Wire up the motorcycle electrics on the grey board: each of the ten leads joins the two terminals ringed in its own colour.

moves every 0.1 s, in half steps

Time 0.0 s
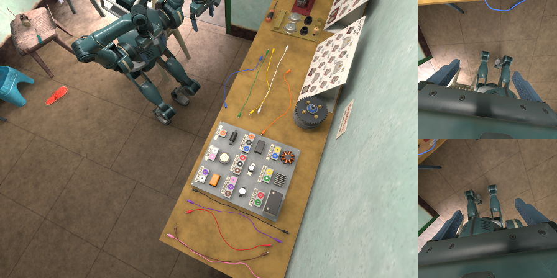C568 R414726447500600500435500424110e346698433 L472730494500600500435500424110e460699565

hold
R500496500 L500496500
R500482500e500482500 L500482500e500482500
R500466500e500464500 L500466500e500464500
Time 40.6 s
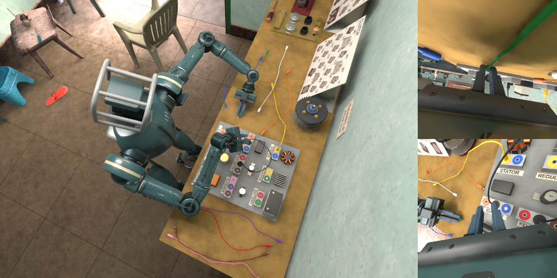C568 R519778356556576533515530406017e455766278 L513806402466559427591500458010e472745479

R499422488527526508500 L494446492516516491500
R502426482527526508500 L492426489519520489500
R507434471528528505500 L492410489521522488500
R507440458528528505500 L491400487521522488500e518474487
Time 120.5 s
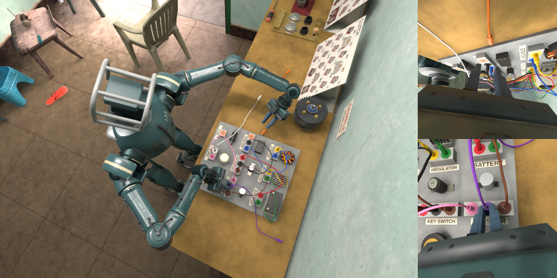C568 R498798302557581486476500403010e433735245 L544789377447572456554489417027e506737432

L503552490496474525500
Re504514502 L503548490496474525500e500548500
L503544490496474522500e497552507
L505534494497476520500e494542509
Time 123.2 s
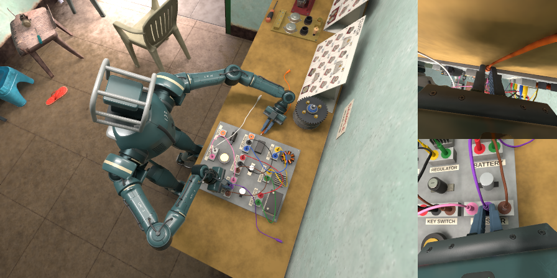C568 R498798302557581486476500403010e433735245 L544806376446557439575500434010e505756433

hold
L503506498
hold
hold
R498522501503500505510 L503502498501504492500
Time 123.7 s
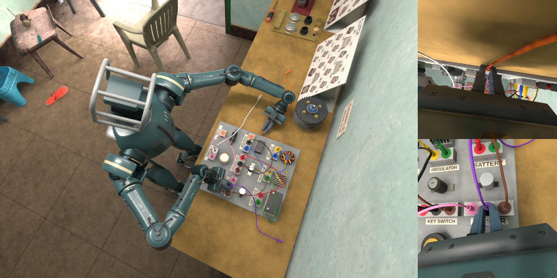C568 R498798302557581486476500403010e433735245 L544806375446558439575499433010e505756433

R498512501503500500507 L502494499503510483500
R501506502 L500484500503516476500
R503498500500500500500 L500474500502520472500
R503496500 L499468498504520471500
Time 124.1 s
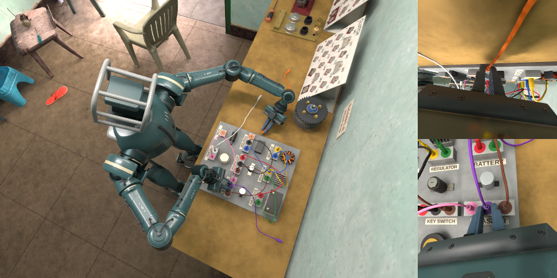C568 R498799302558581486476500403017e433736245 L544802375451569447564488424010e505752436

R500494500503500500500 L497466500505520469500
R494488502509506499500 L496464501504520468500
R490480502513514498500 L497466502503520469500
R485464503520520498500 L496466501504520471500
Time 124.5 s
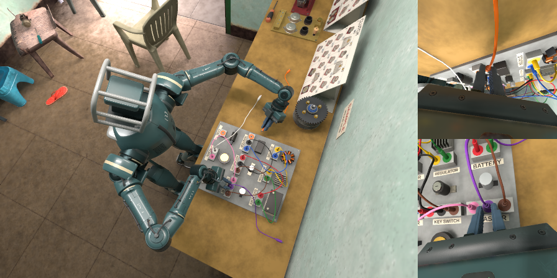C568 R497795303557581488470508405017e432735244 L543795375461581456548477415010e503745442

R485450503526526499500e478482486 L494466499505520469500
R490438502528528498500e479472491 L493464497505520469500
R494430502527526496500 L492466499504522471500
R499428498528526498500 L490468497504520471500e488476521
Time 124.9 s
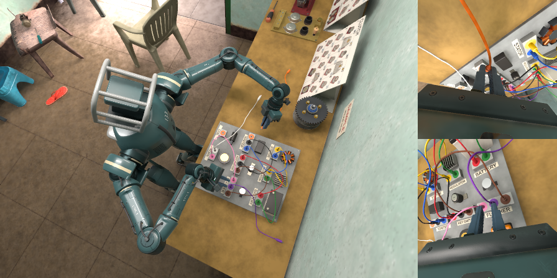C568 R494781303557582494452527417017e427731242 L542787375474590464528471408010e501740446

R502426496528526498510 L488468494503520469500e488474521
R505428494528526498500 L485470493503520469500e490478517
R509430491528526498500 L483474493504520471500e488484518
R519432482528528498500 L476476490505520469500e487482519
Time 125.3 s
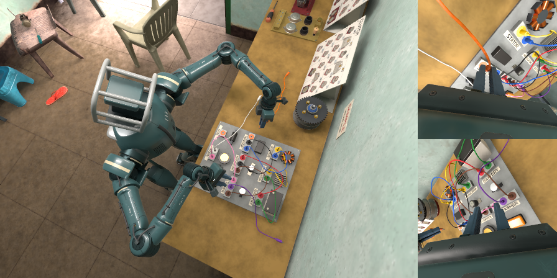C568 R496765301558582500438544435027e422726240 L538780373491595469506470405010e499735450

R525438473527528496500 L474482487505520469500e487484519
R532450463527526496500 L471490486504522471500e490492514
R541460454528526498500 L470498485504522471500
R546474451528526498500 L470506485504520471500
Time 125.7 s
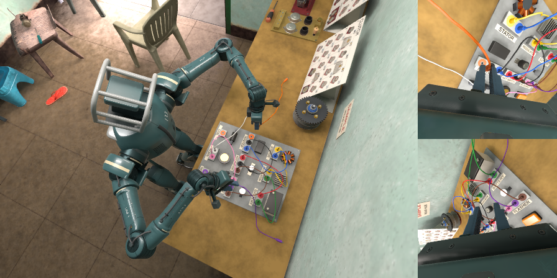C568 R504754293560580504428556460027e419725239 L532778370509596472484474405010e496732453

R548484447525526497500 L471516486503520469500
R550492446527528496500 L478524489503520469500
R550496446527528496500 L484532492504520471500
R550500446527526496500 L488536494504520471500
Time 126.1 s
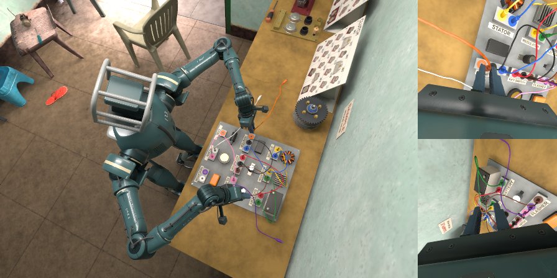C568 R515753281563578508423563487027e419729238 L527784368526592472465482408010e495734456

R549498444527526496500 L493538497504520468500
R549498444528526498500e506510501 L497536500504520468500
R550498446528528498500e511504505 L502532499504520471500
R550500446527528496500 L503524500504516475500
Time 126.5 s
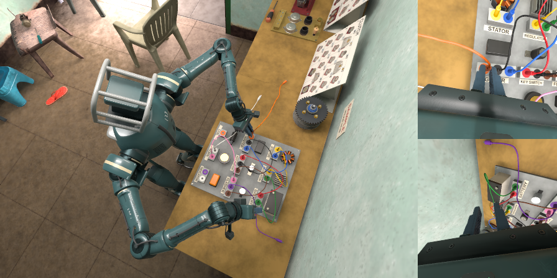C568 R525752268566574511425564516027e421731238 L527791367542585470448495414010e494737458

R550500446527526496500 L501514502502512479500
R549500444527526496500 L500508500502508489500
R549504444527528496500
R548512447527528496500 L500500500500500500500
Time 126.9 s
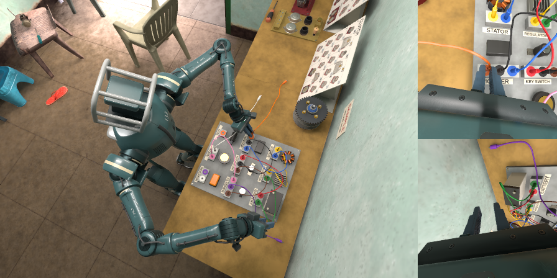C568 R536753256570570512433560544027e425734240 L527793367547583468444500417010e493739459

R546522448528526498500
R544532455528526498500
R540546460527528496500
R535556466527528496500e516524508
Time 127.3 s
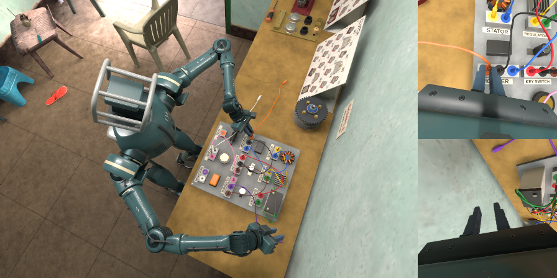C568 R545761247574567512445549568027e431740243 L527793367547582468444500417010e493739459

R528560473527526496500
R519566482525526497500
R515572490526528499500
R511570492528528498500
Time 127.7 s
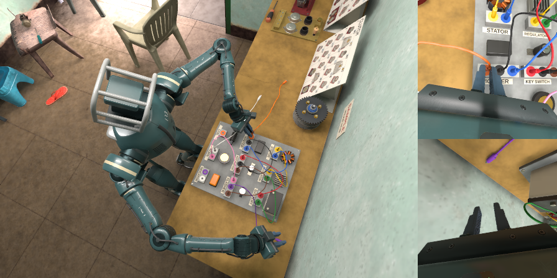C568 R549776243577563510461534586027e433746245 L527793367547582468444500417010e493738459

R510572493527526496500
R510572493527526496500
R509572496528528498500
R508566494528528498500e505526507
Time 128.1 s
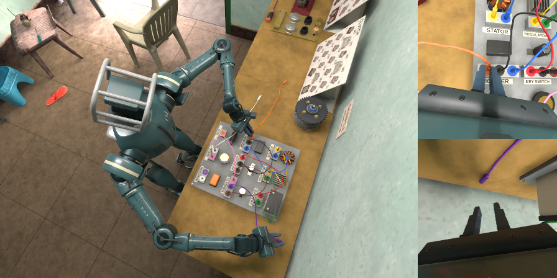C568 R551790242580560507478518596027e433755246 L527793367547582468444500417010e493738459

R508558494525526497500
R507542495522522497500
R503528498518516497500
R500514497510510500500
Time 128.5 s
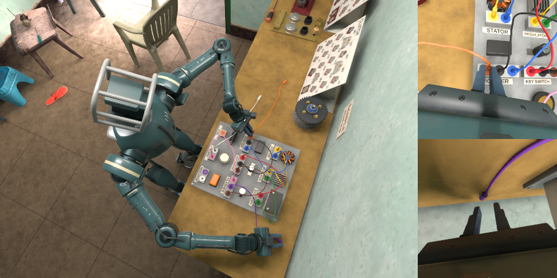C568 R552799241582557504495502600027e433759247 L527793367547582468444500417010e493739459

R500506500503504500500
R500500500
hold
hold
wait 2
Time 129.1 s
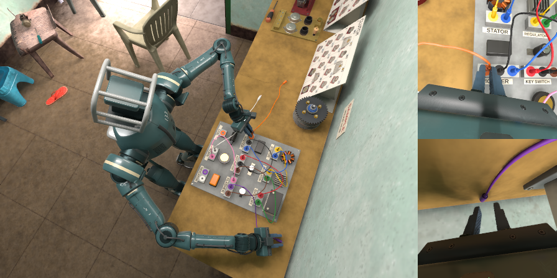C568 R552800241582557503496500600027e433760247 L527793367547582468444500417010e493739459

L498500501
hold
hold
hold
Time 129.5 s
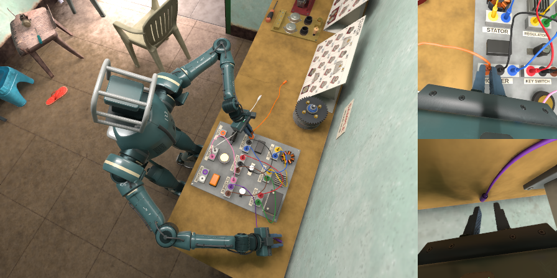C568 R552800241582557503496500600027e433760247 L526793368547582468444500417010e493739459

hold
Re499522506
Re498538511
R500502500e500540514
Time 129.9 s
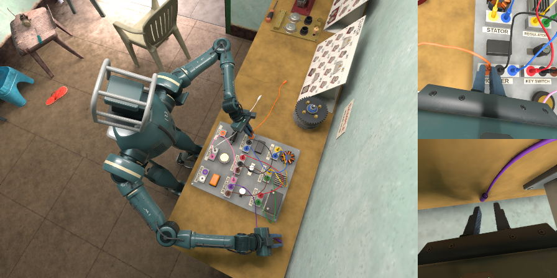C568 R552800241582557503496500600027e433764248 L527793368547582468444500417010e493739459

Re502536516
Re503536518
Re504534519
Re506534523 L500498500
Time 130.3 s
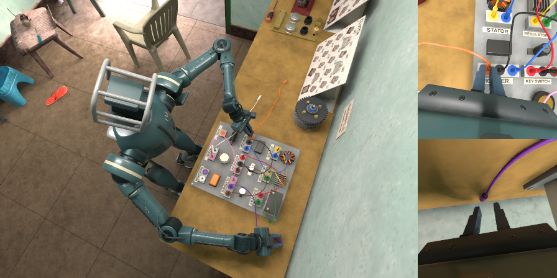C568 R552800241582558503496500600027e434771252 L527793368547582468444500417010e493739459

R500498500e507532524
Re510530525
Re511530529
Re513528532
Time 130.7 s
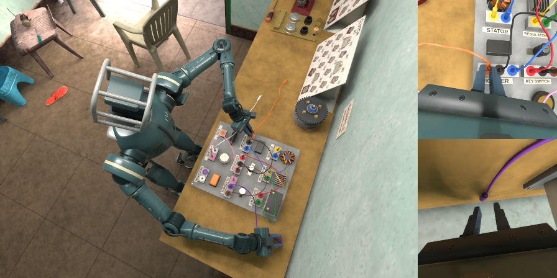C568 R552800241582558503496500600027e435778258 L526792368547582468444500417010e493739459

Re514524534
R502500499e515520536
Re518518536
Re518516536
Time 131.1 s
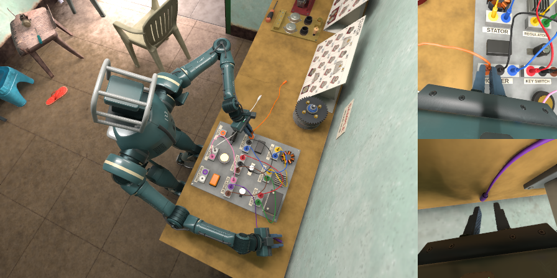C568 R552800241582558503496500600027e439783265 L527793368547582468444500417010e493739459

Re519512538
Re520508539
R500500500e520506539
Re520502539
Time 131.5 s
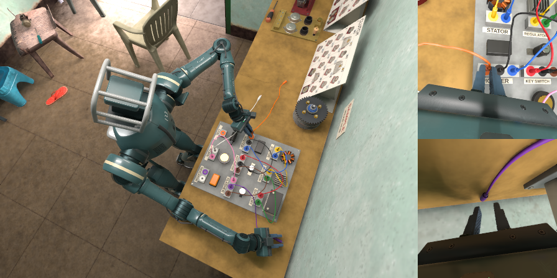C568 R552800241582558503496500600027e443785274 L527792368547582468444500417010e493739459

Re522498538
Re522494538
Re522492538
R500504500500504500500e519494538 L500504500
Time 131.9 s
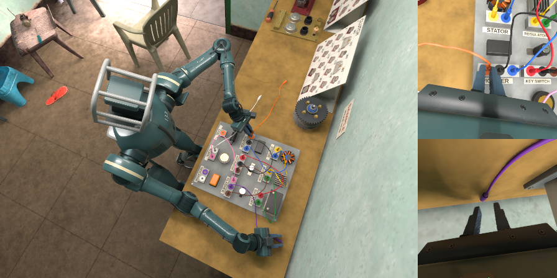C568 R552800241582558503496500600027e448784282 L527793368547582468444500417010e493739459

R500516497500518500500e508510539 L500510503498500497500
R499526496500526500500e498520536 L500516503
R499526498500518500500 L498518501500500497500
R500518500500506500473 L499516498
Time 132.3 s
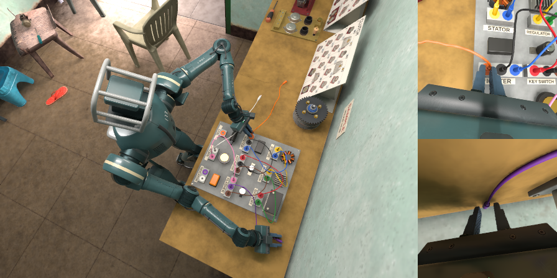C568 R552804240581557492509500600027e448786289 L526795368548581468444500417010e493740460

R500510500 L499520498
R500504500 L500526500501500502500
L498536501502500506500
L498542501503500508500
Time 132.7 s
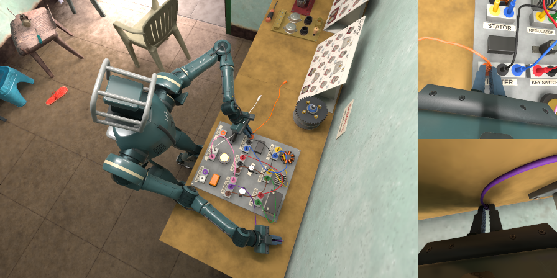C568 R552805240582557492509500600009e448787289 L527798368549581468444501417010e493741459

hold
hold
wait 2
R504504499
R506504498
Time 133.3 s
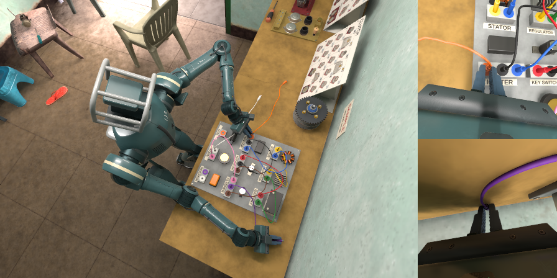C568 R552805240582557492509500600009e448787289 L527798368550581467444501417010e493742459

hold
L498536501
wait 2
R503492500 L500522500503500505510
R501476502e500498503 L500510500501500502507e502494499
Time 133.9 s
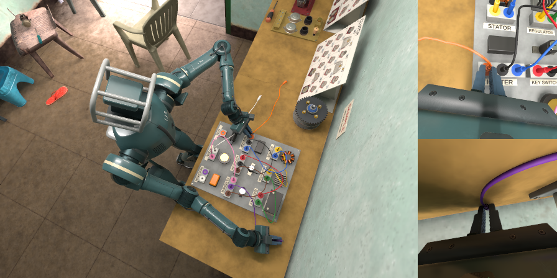C568 R552805240582557492509500600009e448786289 L527798368550581467444501417010e493742459

R499450506 L503500498499500498500
R493430507 L503492498
R491416509 L500492500
R491410509498498501500 L498492501501502502500
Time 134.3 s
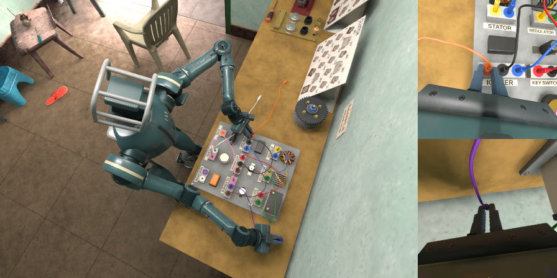C568 R551791242582557492509500600009e450784290 L527798368550580468445501417017e493741459

R491408509493494505500 L495488503507506503500
R491408509487486506500 L489480508517512503500
R490408510482480510500 L480468514525518504500
R486410515478476513500 L475456517529520507500
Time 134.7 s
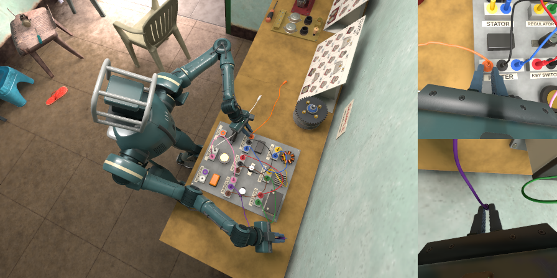C568 R549771244579561495500509600009e454775287 L524794369545585473438508422017e493738459

R477416523475474513500 L473444521532522507500
R469422532475472513500 L474436523532522507500
R458434542474472516500 L480432524532522507500
R448446551474474516500 L486430522532522507510e503456480
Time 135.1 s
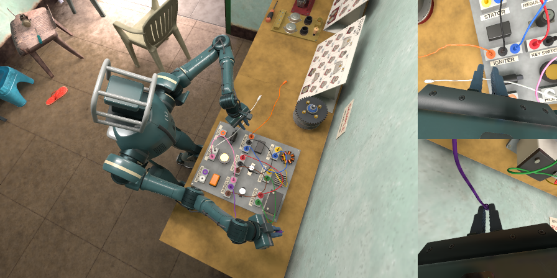C568 R543754250573568497478527594009e457767285 L519780374537592487425521437017e494730457

R440466561476474514500 L495430521532522507500e504454478
R439480563478474513500 L503432522531520505500e504460478
R450494550482478513500 L511452522525516504500e501472484
R465500537487484509500 L515474518518512505500
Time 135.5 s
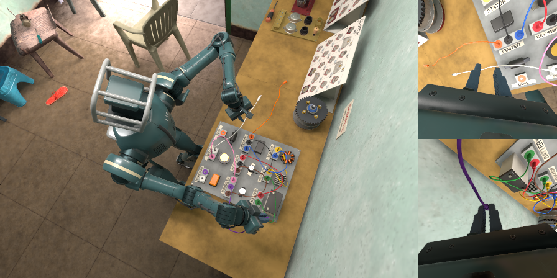C568 R530748262567574497460539583009e457768287 L519767379532595502416530455027e494722452

R472502530490488507500 L518484519514508502500
R475494527491490504500e484510463 L518484519513508501500
R469494532487488506500e459504399 L522486524514510502500
R451500544482482510500e442486365 L534494535522516504500
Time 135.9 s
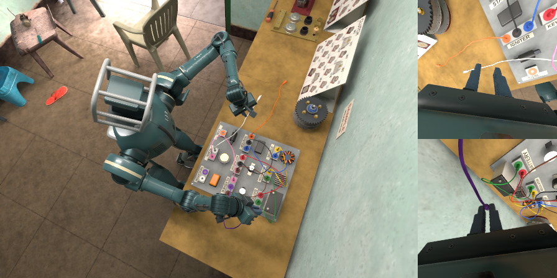C568 R524747269564577496451545575009e453770278 L524763383531595509412532464027e494720452

R437504559479474515500e440466376 L543506548529520507500
R431504568477472516500e450444401 L540520557532522507500
R431500568477472516500e460436426 L533530560532522504500
R429500567477474516500e473426448 L525536560532522504500
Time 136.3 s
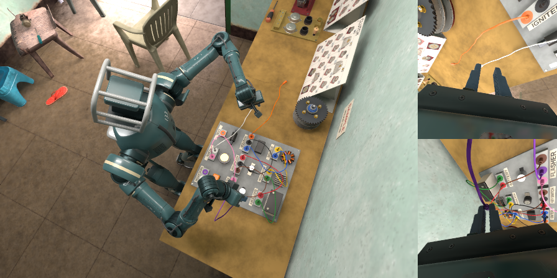C568 R510747283557582493434550555009e442760256 L532767395529592526407533486027e494722453

R429498567477474516500e482424464 L519538558531522505500
R431498565477474516500e486422476 L516542557531520505500
R429498567476472514500e491418487 L513544557533520506500e498514511
R429498567476472514500e496418498 L514548554532522507500e498522511
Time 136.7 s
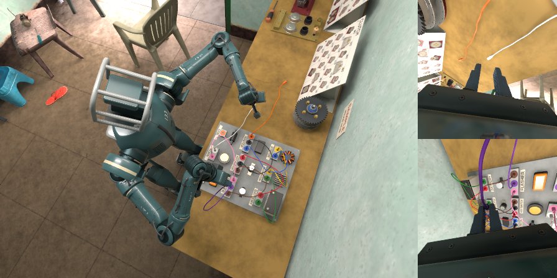C568 R497747295550586488421551535009e439743250 L535774406530586540405530506027e494724455

R430500564475474517500e502420510 L512552552532522507500e498524511
R431498565477474516500e504412519 L513548550531522505500e499514508
R431508565476474514500e503412525 L513552547531522505500
R434522563476474514500e501412533 L515554546531522505500
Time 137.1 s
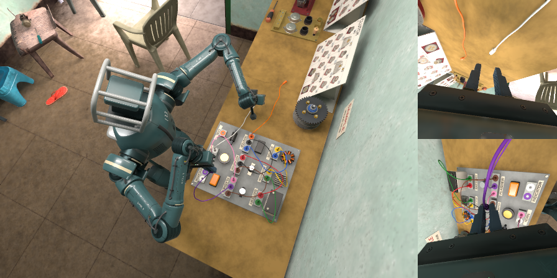C568 R480747311543588480411544505009e440725254 L538787419534575556407520531027e493729457

R441540556476474514500e502422538 L514554544531522505500
R452560543477474516500e502436538 L512550538531522505500
R464576533477474516500e504446541 L511542529531520505500
R478588518476472514500e507454544 L508532521526518506500
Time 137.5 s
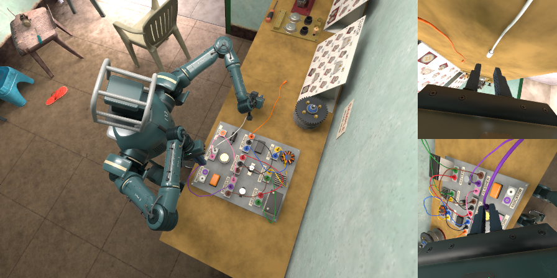C568 R470757320538588472408535483009e441710262 L541796427541564565412508547027e495732456

R490592507476472514500e519480541 L505522514518514505500
R496592501476474514500e534514537 L503510505508506501500
R497592500476474514500e544534538
R497584500476474514500e542536539
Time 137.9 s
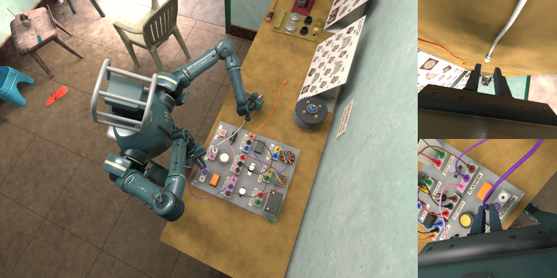C568 R467778322535586463411519459009e447711271 L542800429544558569416500554027e496733454

R497570500476474514500
R499552498479478512500
R500534500486484508500
R500516500493492505500
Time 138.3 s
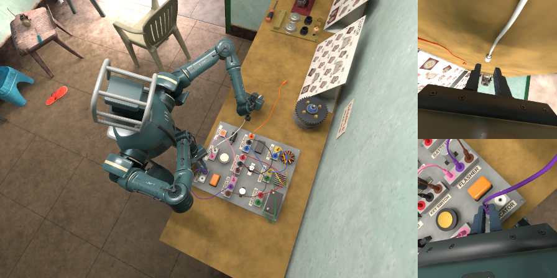C568 R467792321535582455419502441009e453716278 L542800429544558569416500554027e496733454

hold
hold
hold
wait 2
R498498501
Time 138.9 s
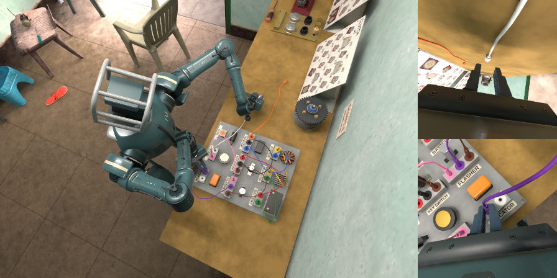C568 R467793321534582454420500441009e453716278 L542800429544558569416500554027e496733454

hold
R498498501
hold
hold
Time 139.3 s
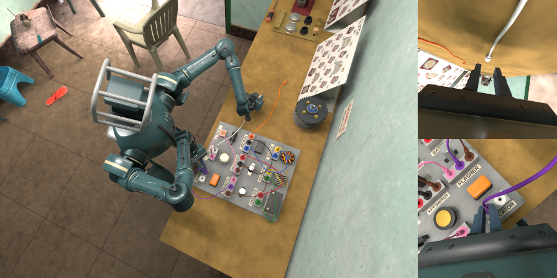C568 R467792322534582454420501441009e453716279 L542800429544558569416500554027e496733454

R500508500499500498500 L503514500
R498518501497500500500 L506528498
R498520501 L503530498
R500516500 L502520499500502500473
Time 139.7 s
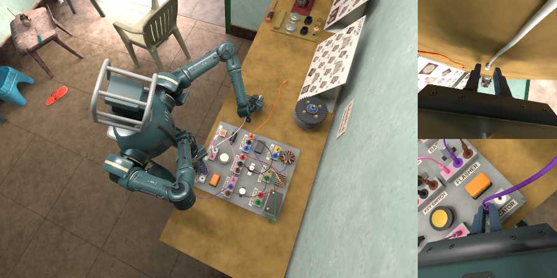C568 R467795322534581453420500441009e455718280 L542805429544558569416500554027e497735453

R500516500 L500510500
R498518501503500500500 L500504500
R498526501504500502500
R498532501506500505500 L502502499500500500500
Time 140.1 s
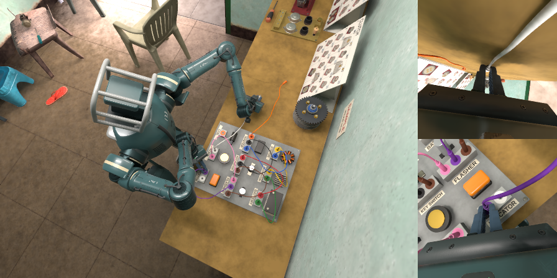C568 R467798322535581453419501441009e456720281 L542806429545558569416500555009e497736452

R498524501
hold
hold
R498516501502500503510 L500490497498494501500
R499510498500500500508 L497472495498488501500
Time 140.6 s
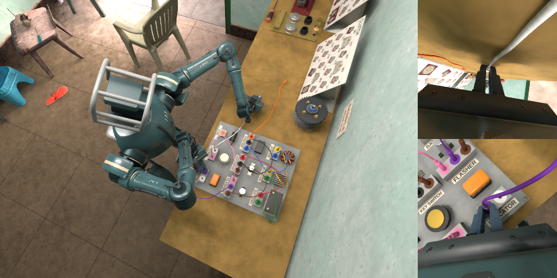C568 R466799322534581453419500441015e456721281 L542805429543558569415500553008e497736452

R502498496 L491446491497484502500
R503496498 L486430488495482503500
L479418483495480503500
R498492501500498500500 L472412478492480503500e497464492
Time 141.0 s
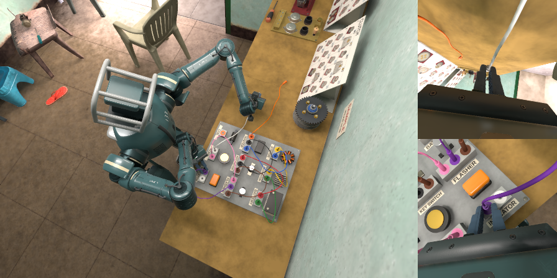C568 R467799322535581453419501441017e456720281 L540794426534560572410500543008e497731452

R495482506501496502500 L464416469491480504500e497448485
R491468511502492503500 L455424461491480504500e498434472
R488446511502488503500 L446438450489480505500e497428461
R489426508502486503500 L438450443488480504500e496436459
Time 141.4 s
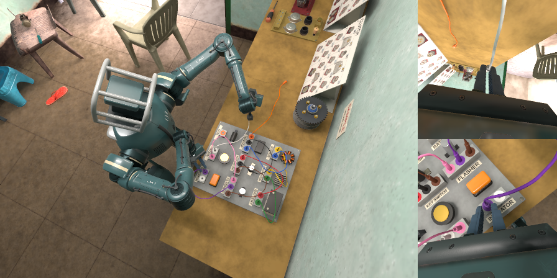C568 R465791323536582456423500436017e454716279 L530775417521567571404500528008e496718447

R491410504503486505500 L433464439486478505500e497450461
R493398497503486505540e449440462 L431474436483478504500e496454459
R495396486502486506540e430426459 L430480435483480504500e490446458
R494400475502486506540e423438449 L428482433482480503500e490454461
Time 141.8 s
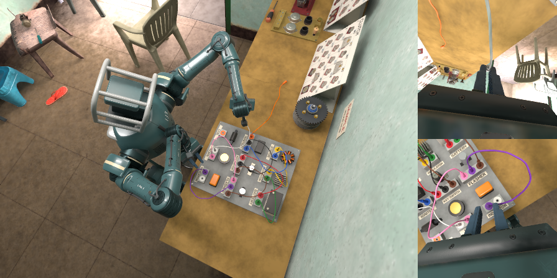C568 R463773323538584462429499429024e442703272 L517768405510574566401500514008e494706438

R493410456503484505540 L428484433482478503500e494470467
R494428433503484505533 L428484433480480502500
R494456411503486505500 L427484431480480502500
R495480399502486503500 L427484431478480501500
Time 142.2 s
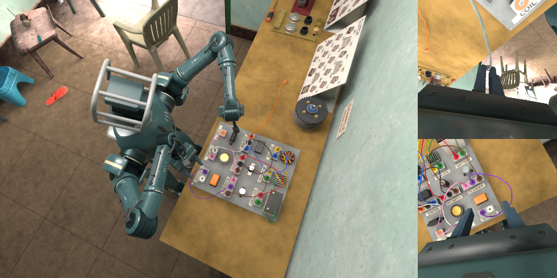C568 R462755312539587468438499421060e424702253 L502764391500583556400500499008e493701432

R496496393502486503500 L432486431477480499500e490476472
R496506393502486506500 L434486427477478499500e489474471
R498520396502486506500 L436488423477478499500e491478467
R498534403502486503500 L440492422476480497500e493484466
